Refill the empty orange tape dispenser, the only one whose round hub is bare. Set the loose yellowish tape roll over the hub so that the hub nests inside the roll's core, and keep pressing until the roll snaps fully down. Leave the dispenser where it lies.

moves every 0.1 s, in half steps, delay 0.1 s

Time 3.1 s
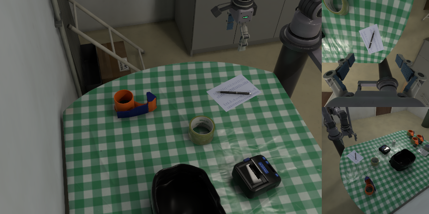C551 R562694485500600499478501597106

hold
R494508487499500503500
R485518467498502507500
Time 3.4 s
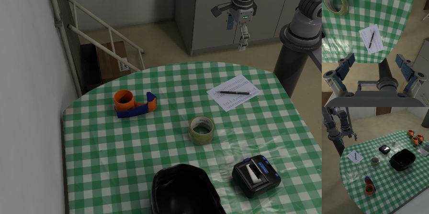C551 R562695484499600499478501597106

R474530443500504513500
R463542424499506517500
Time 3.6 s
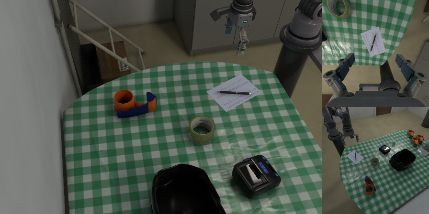C551 R560697480496600498479501598106

R460548414497506518500
R459548412495506518500
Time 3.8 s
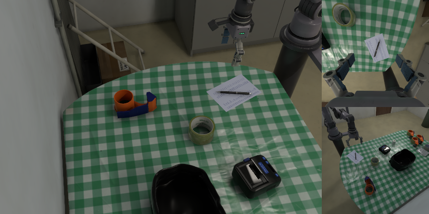C551 R555703469488599498481500598106

R459550412495504518500
R460552414498504520500
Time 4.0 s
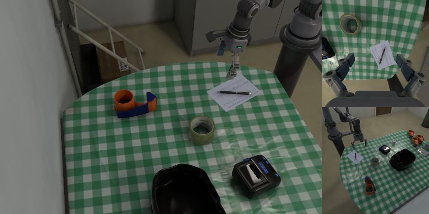C551 R551707461483598497483500599106

R461554416498506520500
R461556418496506520500
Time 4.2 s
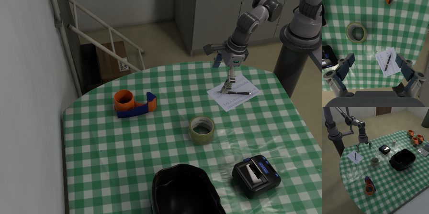C551 R546715450474597497486499599106

R462562422495506518500
R464566426495506518500
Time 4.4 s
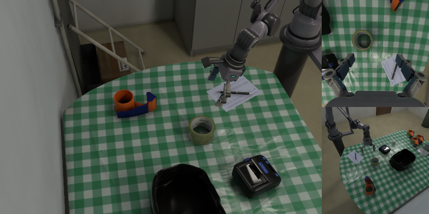C551 R543720443469595497487499599106

R472562438497504518500
R482550457498502513500
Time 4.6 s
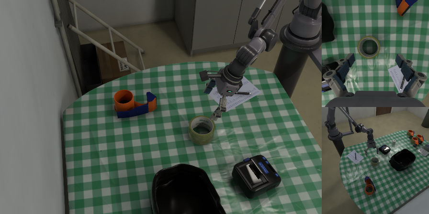C551 R539728435462593496490500599106

R489532478498502507500
R496514493
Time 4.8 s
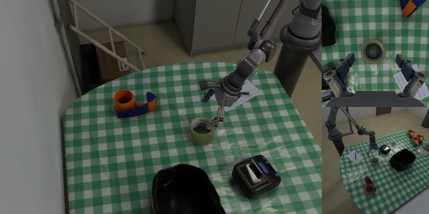C551 R537733431458591496491500600106

hold
hold
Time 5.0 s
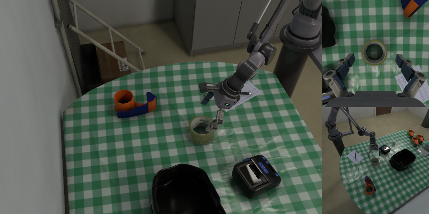C551 R537734431458591496491500600106

R497520497
R492544494
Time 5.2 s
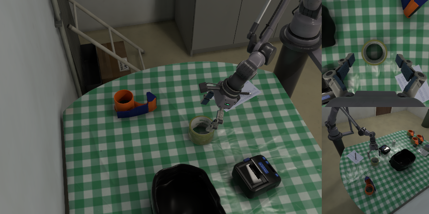C551 R537734431458591496491500600106

R491548497
R493542498
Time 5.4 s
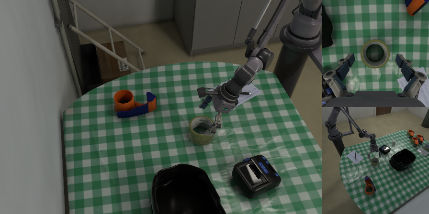C551 R536740430458591496491500600106

R496534499
R496524499
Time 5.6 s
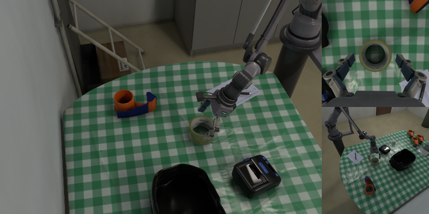C551 R535744430458591496491500600106

hold
hold
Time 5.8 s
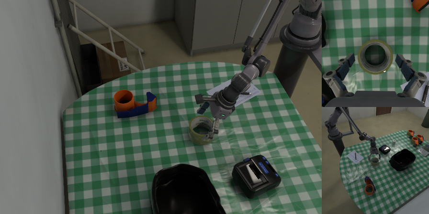C551 R535746430458591496491500600106

R500500500
hold
R500500500500500500460
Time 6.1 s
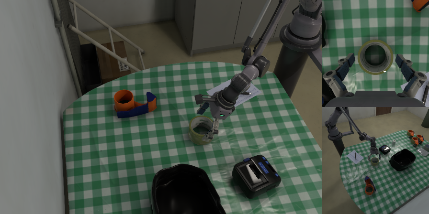C551 R535746430458591496491500600106

R500500500500500500460
R500500500500500500460
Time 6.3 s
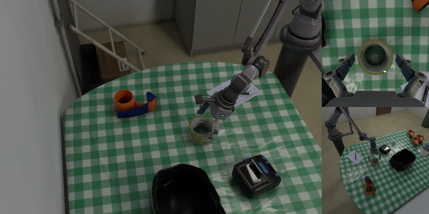C551 R535746430458591496491500600095

R500500500500500500460
R500496500500500500490
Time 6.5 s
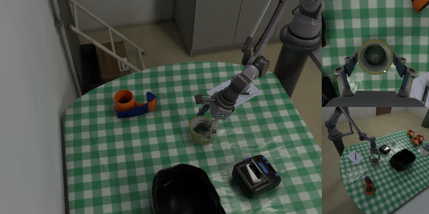C551 R535746430458591496491500600089

R496476501500502500490
R491450505500502500490
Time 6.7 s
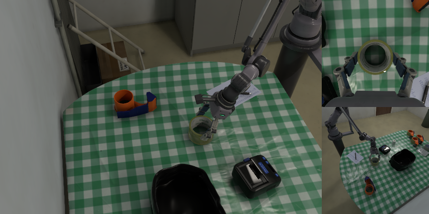C551 R535745430458591496491500600089

R482424510500504500500
R471408514500504500500
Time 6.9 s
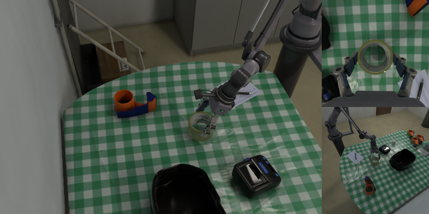C551 R533736431458591497493500600089

R454412521500504500500
R438424528501506502500
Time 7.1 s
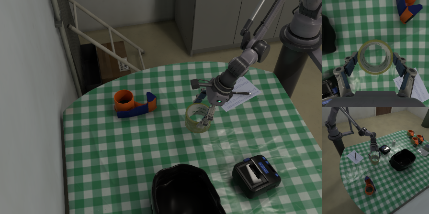C551 R528726433459591498494500600089

R422444538501506502500
R412466541501506502500
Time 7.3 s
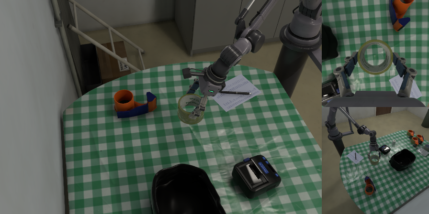C551 R520719437458591499497500600089

R406484542
R403494546500504500500
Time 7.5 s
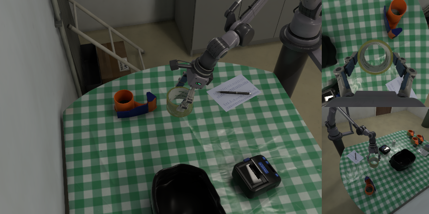C551 R512718440458591500498500600089

R403498546498506501500
R405500543499506503500
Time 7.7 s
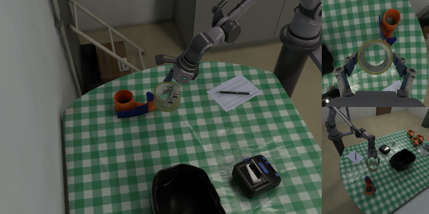C551 R501717446459591500500500600089

R405500543501506502500
R403500546
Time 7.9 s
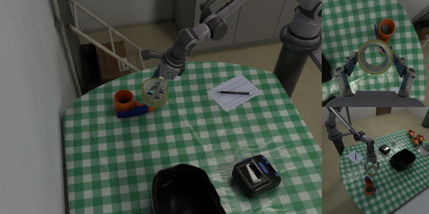C551 R488717452458591501503500600089

R403500546500504500500
R408500542501506502500
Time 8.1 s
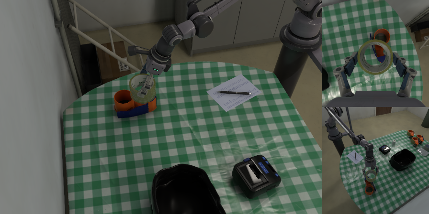C551 R480717456458591502504500600089

R425500534
R445498524501502502500
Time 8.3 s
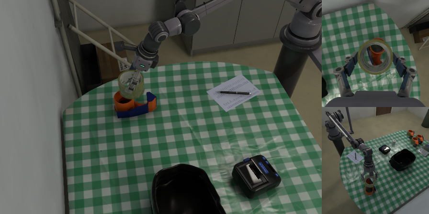C551 R468717461458591503506499600089

R470498512
R492500502
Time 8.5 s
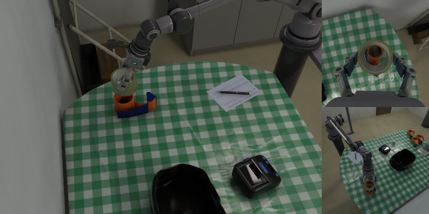C551 R465717462458591503507499600089

hold
hold
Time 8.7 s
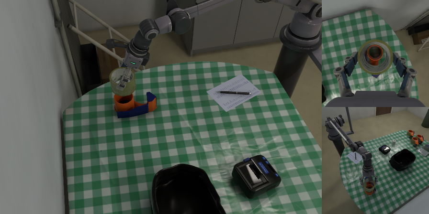C551 R465717462458591503507500600089

R496522501
R492546502
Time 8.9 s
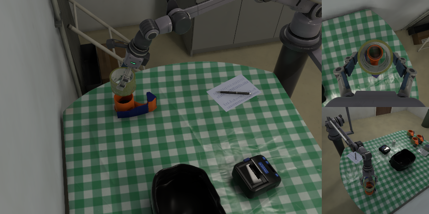C551 R465718462458591503507499600089

R492550502
R496544501
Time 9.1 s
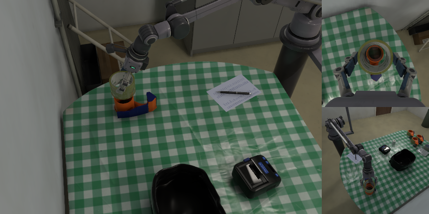C551 R463725463458591503507499600089

R500534500
R500524500
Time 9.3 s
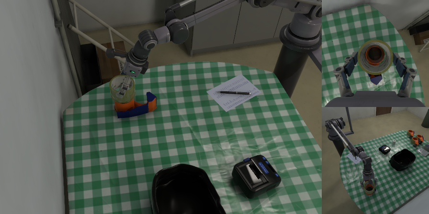C551 R463729463458591503507499600089

R500520500
R500522500
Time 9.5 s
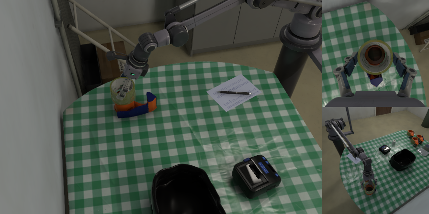C551 R463731463458591503507499600089

R500532500
R500542500
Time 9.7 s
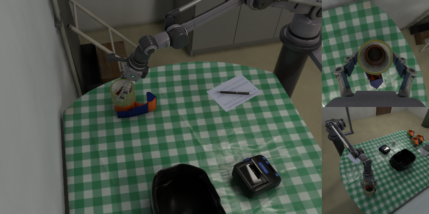C551 R463735463458591503507499600089

R500546500
R500544500
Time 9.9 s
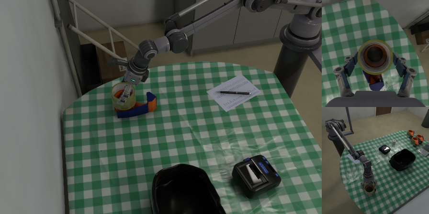C551 R463740463458591503507499600089

R502532499
R502522499
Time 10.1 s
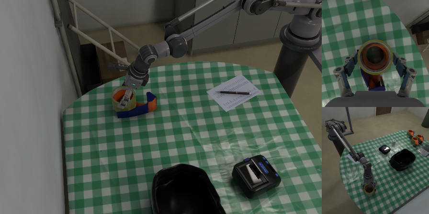C551 R463744463458591503507499600089

R500516500
R500512500
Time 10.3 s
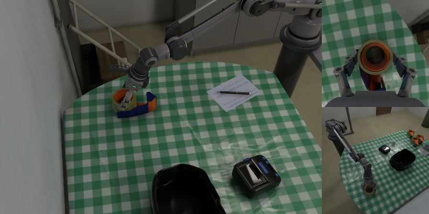C551 R463745463458590503507499600089

R499512498
hold
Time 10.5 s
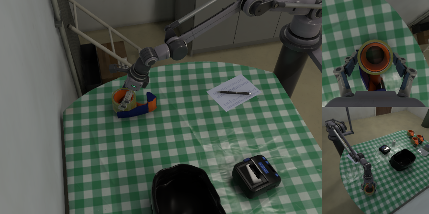C551 R463745463457590503507500600089

hold
R499502498
R499494498
R500492500
hold
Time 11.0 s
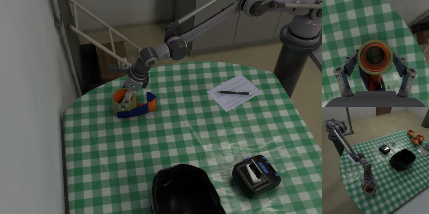C551 R463745463458591503507499600089

hold
R500498500
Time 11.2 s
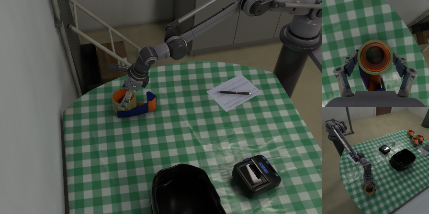C551 R463744463458591503507499600089

hold
R500502500
R500506500
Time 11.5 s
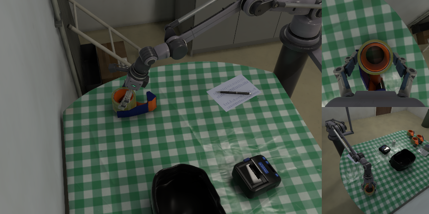C551 R463745463458591503507499600089

hold
hold
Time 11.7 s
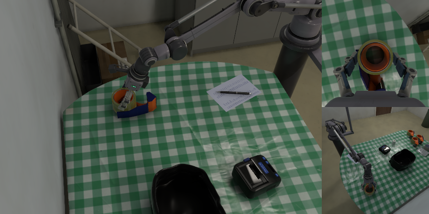C551 R463745463458591503507500600089

R500500500
hold
R500502500500500500517
hold
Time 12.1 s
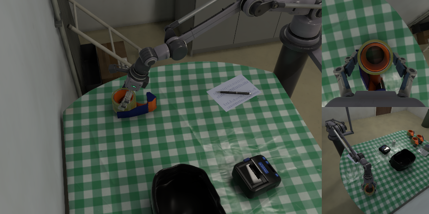C551 R463745463458591503507500600091

hold
hold
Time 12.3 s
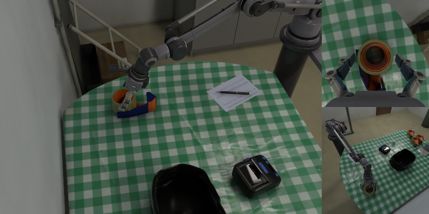C551 R463745463458590503507500600106

R500496500
R500474500
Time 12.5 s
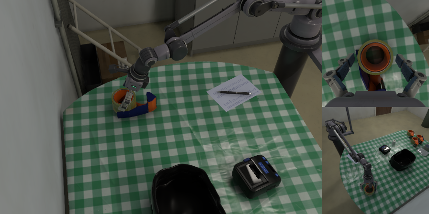C551 R463745463458591503507500600106

R504450499
R516428499
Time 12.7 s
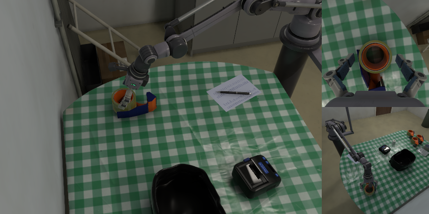C551 R464740463458591503507500600106

R531412499
R539420498
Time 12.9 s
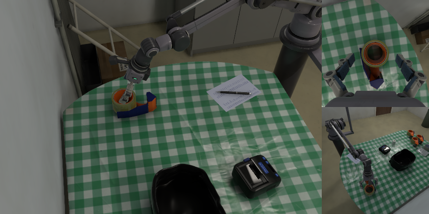C551 R467730462458591503507500600106

R537440497
R522468497
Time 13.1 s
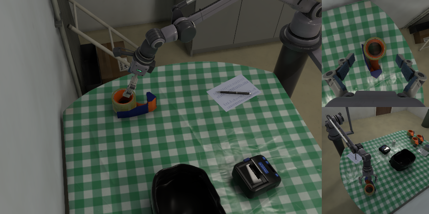C551 R471723462458591503507500600106

hold
hold
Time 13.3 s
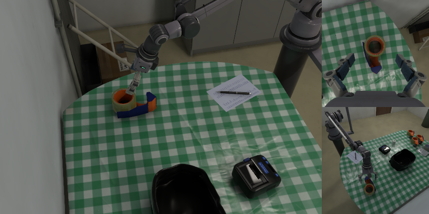C551 R472722462458591503507500600106

R498500501
hold
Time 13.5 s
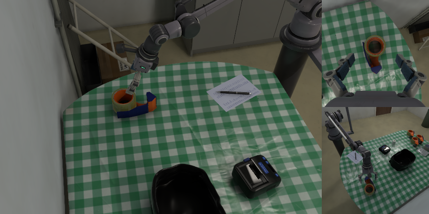C551 R472722462458591503507500600106

hold
hold
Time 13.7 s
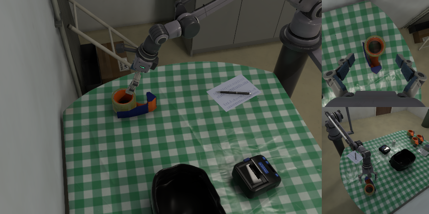C551 R472722462458591503507500600106

hold
hold
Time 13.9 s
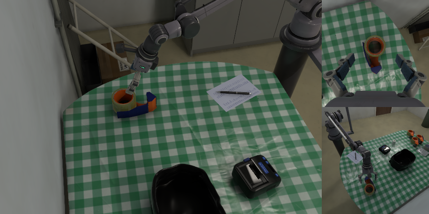C551 R472722462458591503507500600106

hold
hold
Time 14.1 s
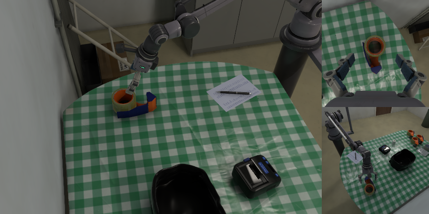C551 R472722462458591503507500600106

done
